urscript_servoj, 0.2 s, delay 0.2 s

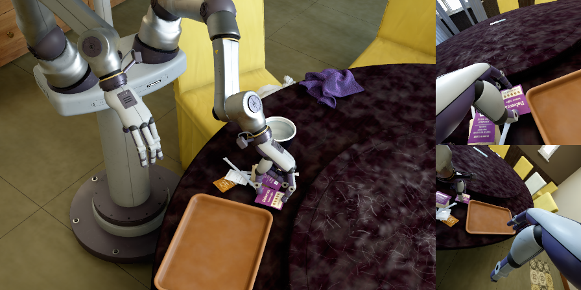R joints -14 22 109 -56 26 49, 574 -190 233, 0 0 -100, 100 9 0, 106, tips 16 -12 136, 28 115 137, 5 116 138, -18 116 134. L joints -14 65 72 -77 36 118, 756 92 47, 17 -26 -95, -75 -66 5, 25, tips 16 -17 137, 26 -85 138, 5 -32 78, -11 -27 70. Camera 1438 -583 1128, -59 42 -69, 56 83 3
servoj([-0.2472, 0.3782, 1.8938, -0.9737, 0.4546, 0.8471]) # right
rq_move(0) # right
set_thumb([0.016, -0.012, 0.136]) # right
set_index([0.028, 0.115, 0.137]) # right
set_middle([0.005, 0.116, 0.138]) # right
set_ring([-0.018, 0.116, 0.134]) # right
servoj([-0.2413, 1.1308, 1.2536, -1.3457, 0.6334, 2.0581]) # left
rq_move(194) # left
set_thumb([0.016, -0.017, 0.137]) # left
set_index([0.026, -0.085, 0.138]) # left
set_middle([0.005, -0.032, 0.078]) # left
set_ring([-0.011, -0.027, 0.070]) # left

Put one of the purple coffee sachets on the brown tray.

servoj([-0.1369, 0.3177, 1.8956, -0.8281, 0.4235, 0.6102]) # right
servoj([-0.3511, 1.2339, 1.0734, -1.2063, 0.7338, 1.9781]) # left
rq_move(232) # left
set_thumb([0.017, -0.025, 0.135]) # left
set_index([0.025, -0.075, 0.137]) # left
set_middle([0.005, -0.032, 0.079]) # left
